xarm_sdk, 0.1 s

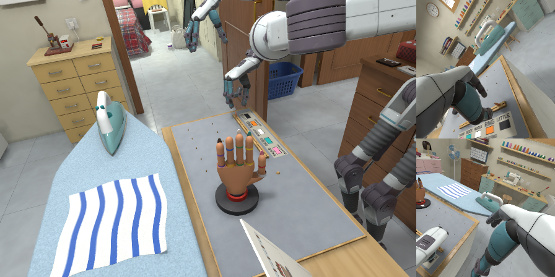R 662 -364 267, -6 25 -97, 97 24 0, 119, tips 21 -14 152, 30 130 154, 6 130 154. L 607 -183 81, 9 33 -94, -96 -24 -18, 18, tips 21 -31 153, 23 -85 155, 9 -54 93. Camera 872 661 573, -13 -79 -60, -97 22 -10
right.set_servo_cartesian([661.5, -364.5, 267.4, -180.0, -15.0, 103.8])
right.set_gripper_position(850)
right.move_thumb(21.4, -13.5, 151.9)
right.move_index(29.9, 129.6, 153.6)
right.move_middle(5.8, 130.2, 154.5)
left.set_servo_cartesian([607.4, -182.8, 80.7, -169.3, 17.2, -73.0])
left.set_gripper_position(131)
left.move_thumb(21.0, -30.9, 153.0)
left.move_index(22.6, -85.1, 154.9)
left.move_middle(8.8, -54.1, 92.5)

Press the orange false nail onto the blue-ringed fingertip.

right.set_servo_cartesian([662.0, -363.9, 267.1, -179.9, -15.0, 103.8])
right.move_thumb(21.3, -13.4, 152.0)
right.move_index(30.0, 129.5, 153.6)
right.move_middle(5.7, 130.2, 154.5)
left.set_servo_cartesian([608.5, -181.7, 74.6, -169.2, 17.0, -73.0])
left.set_gripper_position(132)
left.move_thumb(21.1, -30.7, 153.1)
left.move_index(22.5, -85.4, 154.9)
left.move_middle(8.8, -54.8, 92.3)
